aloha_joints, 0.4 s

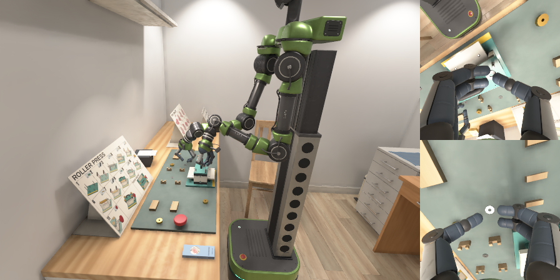R joints -26 12 81 -24 -59 -140, 566 -31 887, 1 1 -100, -99 13 -1, 22, tips 0 -20 130, 12 19 130, -12 19 130. L joints -17 -8 120 -38 -95 -117, 427 187 981, 0 0 -100, 58 82 0, 4, tips 0 12 130, 12 -8 131, -12 -9 131. Torso joints 750. Base. Camera 381 1142 1510, 2 -93 -37, -100 -4 3
[-0.293, -0.141, 2.086, -0.658, -1.661, -2.049, 0.03, 0.000, 0.012, 0.130, 0.012, -0.008, 0.131, -0.012, -0.009, 0.131, -0.447, 0.207, 1.412, -0.420, -1.037, -2.451, 0.18, 0.000, -0.020, 0.130, 0.012, 0.019, 0.130, -0.012, 0.019, 0.130, 0.750, 0.000, 0.000, 0.000]

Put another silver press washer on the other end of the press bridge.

[-0.276, -0.166, 2.079, -0.651, -1.626, -2.042, 0.00, 0.000, 0.007, 0.127, 0.012, -0.005, 0.130, -0.012, -0.006, 0.130, -0.448, 0.206, 1.412, -0.421, -1.037, -2.451, 0.18, 0.000, -0.020, 0.130, 0.012, 0.019, 0.130, -0.012, 0.019, 0.130, 0.750, 0.000, 0.000, 0.000]
